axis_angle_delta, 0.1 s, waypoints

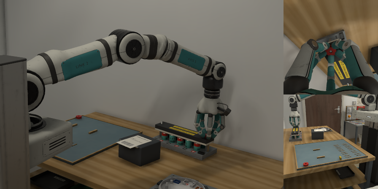R 703 -356 95, 0 0 -100, 0 100 0, 22, tips 0 -18 146, 17 -7 146, 11 15 146, -11 16 146, -18 -6 145. Base. Camera -781 -792 644, 87 43 -26, 45 -89 4

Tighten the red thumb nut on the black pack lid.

position: 0.0 0.0 0.1; rotation: 0.00 0.00 -1.00 26.5; gripper: 0.8; thumb: 0.0 1.5 -0.9; index: -2.1 0.7 -1.3; middle: -1.2 -1.7 -1.2; ring: 1.1 -1.7 -1.2; little: 1.9 0.6 -1.2
base: 0.0 0.0 0.0
